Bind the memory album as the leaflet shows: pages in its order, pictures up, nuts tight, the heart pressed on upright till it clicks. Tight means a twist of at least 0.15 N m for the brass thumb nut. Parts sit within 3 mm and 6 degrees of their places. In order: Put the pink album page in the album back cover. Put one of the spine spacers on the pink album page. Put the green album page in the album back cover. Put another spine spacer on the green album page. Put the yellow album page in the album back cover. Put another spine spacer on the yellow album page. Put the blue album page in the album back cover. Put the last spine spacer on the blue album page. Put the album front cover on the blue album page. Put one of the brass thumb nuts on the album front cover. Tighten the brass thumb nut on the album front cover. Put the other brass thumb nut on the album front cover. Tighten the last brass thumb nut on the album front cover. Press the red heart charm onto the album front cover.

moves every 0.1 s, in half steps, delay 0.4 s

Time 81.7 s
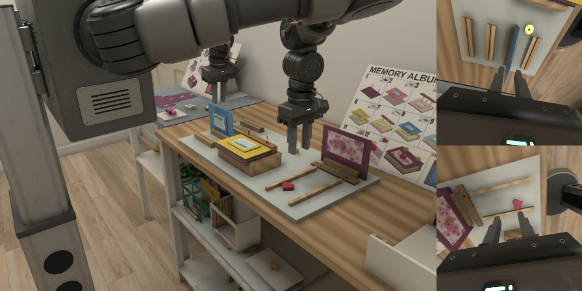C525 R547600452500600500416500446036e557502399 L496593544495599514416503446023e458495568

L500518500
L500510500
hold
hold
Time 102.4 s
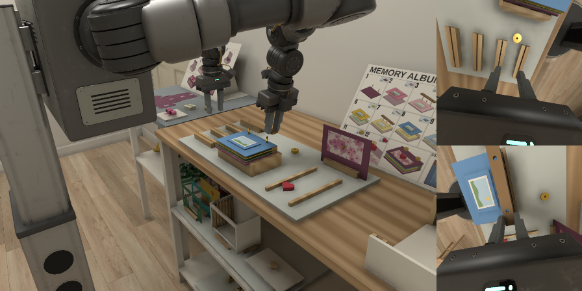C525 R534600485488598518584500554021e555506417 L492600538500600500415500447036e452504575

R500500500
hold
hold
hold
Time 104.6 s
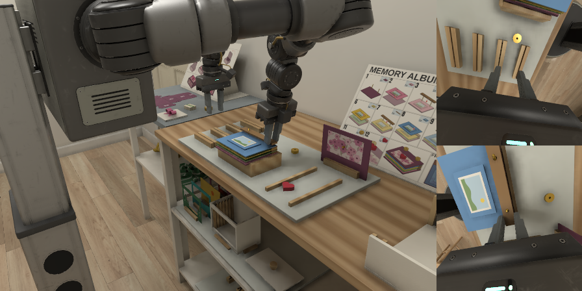C525 R534608485489598519584499554021e555513418 L492600538500600500415500447036e452504575

hold
hold
R500498500500500500510
R502498500500500500505
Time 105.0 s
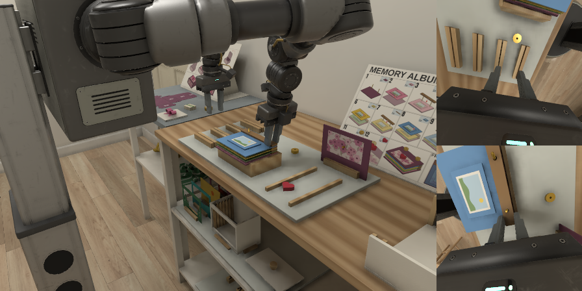C525 R534609485489598519584499554021e555514419 L492600538500600500415500447036e452504575

hold
R500500500
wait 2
R500498500
R500490500
R500480500
R500470500
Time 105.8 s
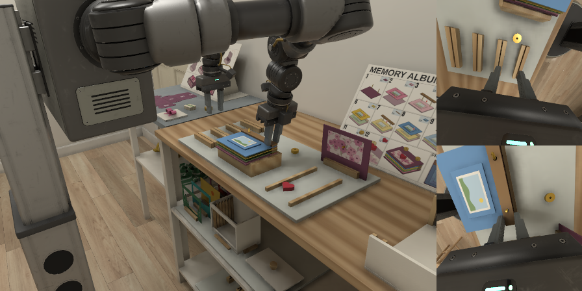C525 R534608485489598519584499554026e555514419 L492600538500600500415500447036e452504575

R502466500500506500497
R512474499498536504500
R525482494495570508500e503494484
R539486491495588508500e503496484
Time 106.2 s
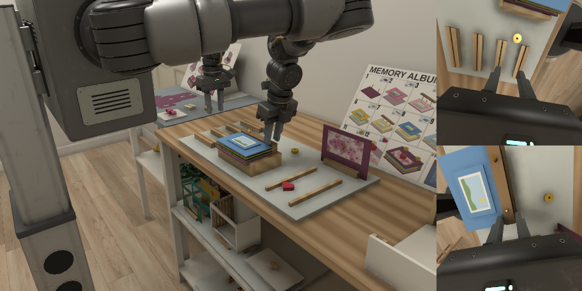C525 R534607485489598519584499554026e555512418 L492600538500600500415500447036e452504575

R549482490495590508500
R555480487495592510500
R558480485495592510500
R560480485493592507500
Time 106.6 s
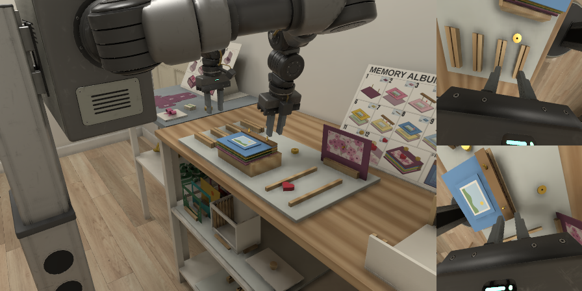C525 R537601485491598520595502530023e555509416 L492600538500600500415500447036e452505575

R560478483493592507500
R560478483495592508500
R560478483495592508500e498486502
R560480483495592510500e495474510
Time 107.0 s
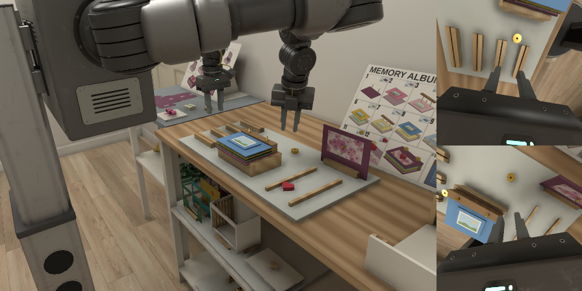C525 R548597482498598520593509463023e556509412 L492600538500600500415500447036e452504575

R560482483495590510500e492468517
R560482485493590507500e492474519
R556484485493590507500e490474527
R552486485495590508500e492486525
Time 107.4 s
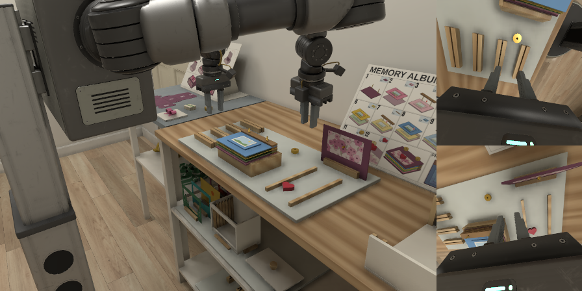C525 R561592479504599514547511413023e556508411 L492600538500600500415500447036e452504575

R548492484495588508500e492492525
R543498486495588508500e491498531
R535504489495584508500e491502535
R519518494495560506500e494512528
